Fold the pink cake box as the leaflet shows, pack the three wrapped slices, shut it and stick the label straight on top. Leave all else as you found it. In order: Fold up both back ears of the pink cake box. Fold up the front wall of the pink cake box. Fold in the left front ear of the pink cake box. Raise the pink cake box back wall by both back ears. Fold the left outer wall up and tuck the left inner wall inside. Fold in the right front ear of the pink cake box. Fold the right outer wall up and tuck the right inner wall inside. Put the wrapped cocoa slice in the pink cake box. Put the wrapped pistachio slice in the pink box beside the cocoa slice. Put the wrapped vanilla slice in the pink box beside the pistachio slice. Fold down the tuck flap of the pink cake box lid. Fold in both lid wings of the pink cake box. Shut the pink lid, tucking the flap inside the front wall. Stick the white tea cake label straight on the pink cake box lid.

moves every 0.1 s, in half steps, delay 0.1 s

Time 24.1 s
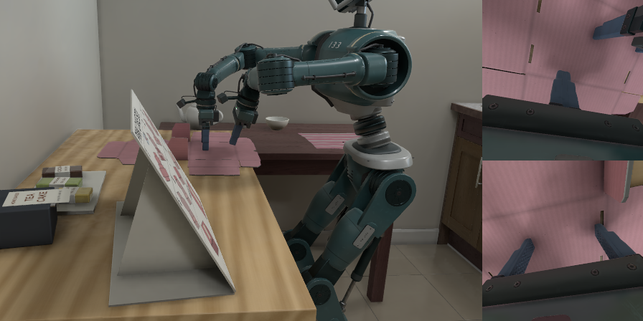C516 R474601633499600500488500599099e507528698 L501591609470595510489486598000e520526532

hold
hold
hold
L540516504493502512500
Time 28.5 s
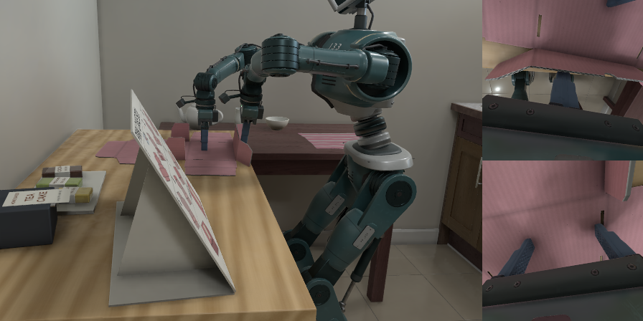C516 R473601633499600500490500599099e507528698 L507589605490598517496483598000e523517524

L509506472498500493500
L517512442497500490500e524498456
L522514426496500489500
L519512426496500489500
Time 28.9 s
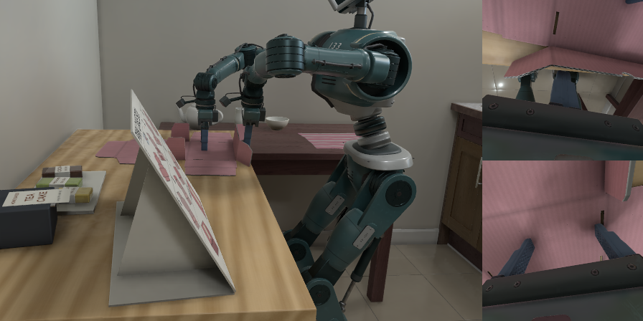C516 R473601633499600500490500599099e507528698 L510590597495599516495484599000e526517519

L495508435496500492500
L466504443
L448502459
L439502478
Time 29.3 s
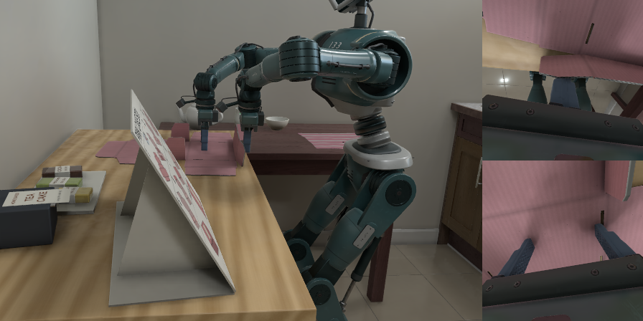C516 R473601633499600500490500599099e507528698 L508591584499599514495486599000e533517509

L437502499
L440502519e474500533
L448502541e467496545
L460500555
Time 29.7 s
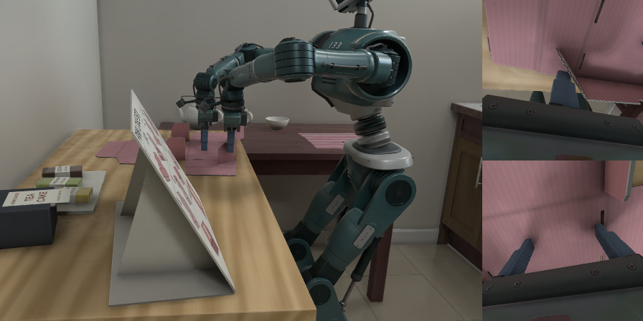C516 R473601633499600500490500599099e507528698 L496592585499599514495486599000e530518512

L476500560
L493502555
L509502550
L520502546
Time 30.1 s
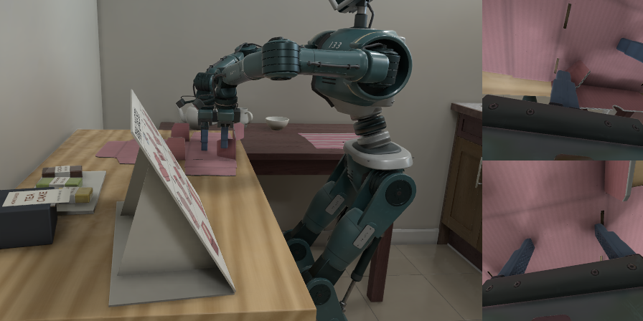C516 R473601633499600500490500599099e507528698 L493591597499599513494487599000e523519525

L521502532
R506528502 L515496517501500498500
R506512502 L496464499
R508492503 L477432484500500500540e509464489
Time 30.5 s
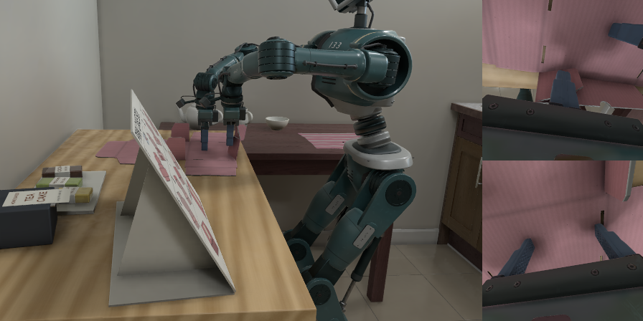C516 R473601633499600500490500599099e507528698 L496590602499599514495486599000e522518527

R512466501503504500500 L455436473496500499540e506464495
R513446500501510498460 L441460469491500498540e497476513
R500462510501510488460 L431480471490500497537
R485488526500504477460 L427490476491500498500
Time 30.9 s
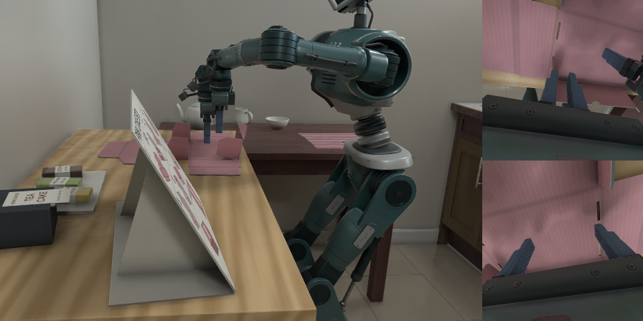C516 R475594634501600501493499600094e507525700 L486579596500600510494490599020e523512527

R478500531501500470460 L425498479491500498500
R477500533501500470465 L424506484492500497500
R478500531502500471500 L424508487495500496500
R478502531501500470500 L423508488495500496500
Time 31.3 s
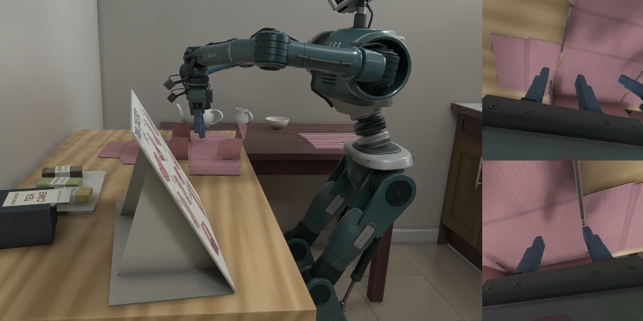C516 R471593640522598502495499600058e506526697 L469578592503600504494496600044e519514535

R478500531501500470500 L421508487494500498500
R479498530501500473500 L429508487494500498500
R488500519501500483500 L456506491
hold
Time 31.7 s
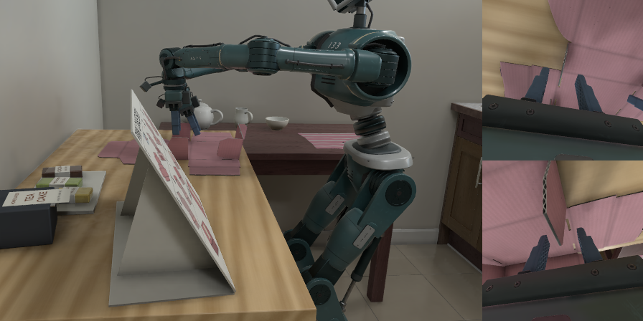C516 R466593647543590502495500600046e504530688 L453580589506600501495499600044e515519552

hold
hold
hold
hold
hold
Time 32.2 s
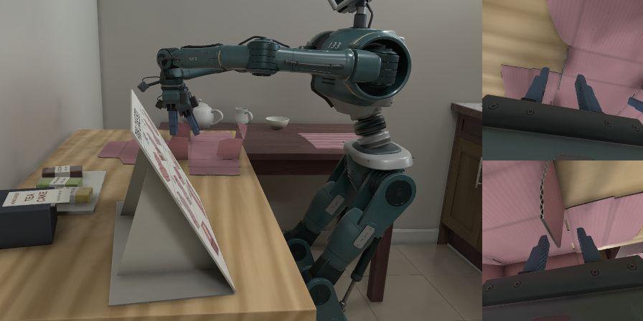C516 R466593647542591502494500600046e504530687 L453580589505600501495500600044e515519552

L502500501
hold
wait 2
R500500500 L509528502500498500500e501502493
R502498501500498500500 L515556504500496500486
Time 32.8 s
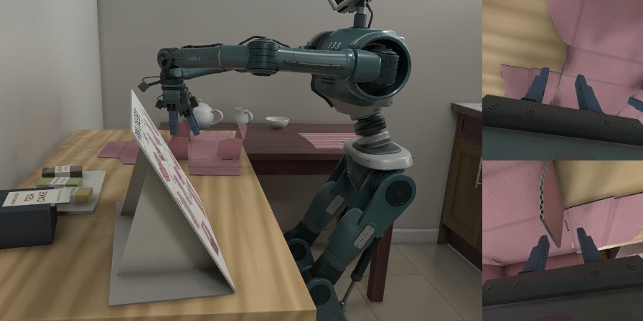C516 R466593647542591502494500600046e504530687 L454580589505600501494500600044e515519551

L513572503
R502498501500498500500 L508570503500498500472
R503500500500498500500 L503552505
R503500500 L501530506500500500460
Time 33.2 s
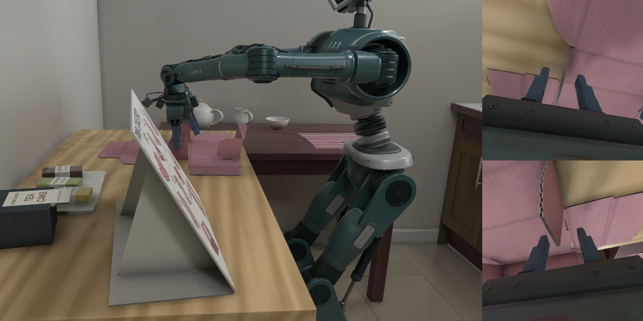C516 R466592647542591503493500600046e504530688 L456593590505600501492500600044e515525551

R502500501500498500500 L499510502500500500460
L500504500500500500465
hold
hold
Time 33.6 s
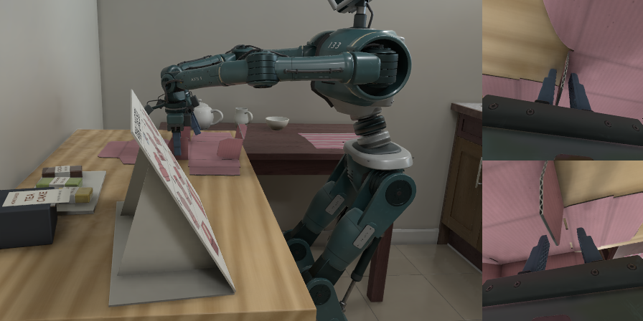C516 R467592647542591503492500600046e504529688 L456597591505600501492500600012e515527552

hold
L500498500499500502500
R498500499 L500496500499500512500
R497500498 L501492498498498526500
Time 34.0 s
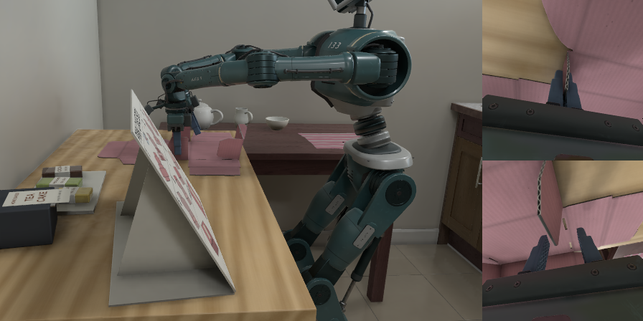C516 R467592647542591503492500600046e504529688 L456597591504600500492500600002e516526550

R495500496500498500500 L505488497496498540500
R495500496 L508486496495498552500e517452430
R495500496500496500500 L512486497494498559500e519446444
R494500498500496500476e497494490 L517488498495498562500e515458458
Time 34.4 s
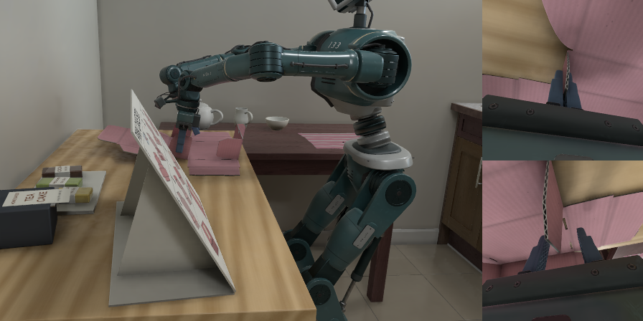C516 R466592646542590504491500600046e504529686 L458594590473596496490501600002e518517536

R494500501 L518492499495498562500
R492498504499498502468 L516490499494498559500
R494502511500498500500 L512494501498498539500
R496502515500500500472 L503498502499500517500
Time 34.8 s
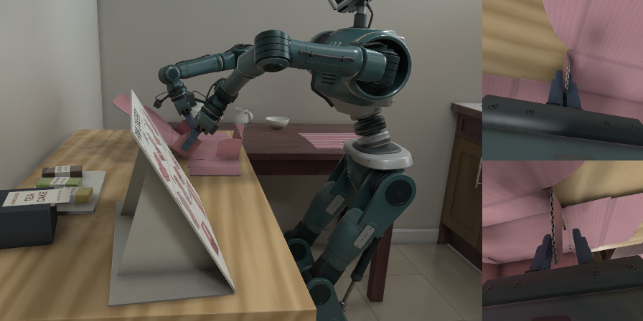C516 R465592647542591504489500599028e504529685 L461592589439579493489500599002e520514533

L497500500499500504500
R499500504
L498500499
L500500497499498502522
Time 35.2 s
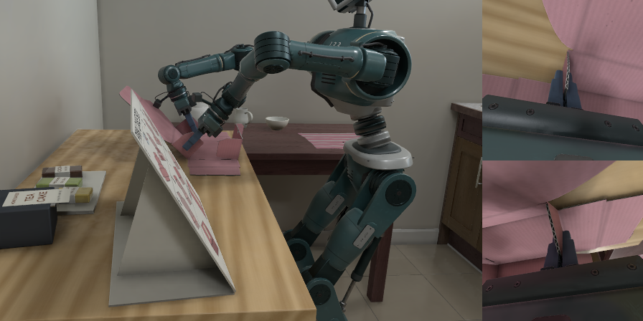C516 R464592649542591505489500599003e504529686 L462592590434575493489500599002e520515533

hold
hold
hold
L500500503
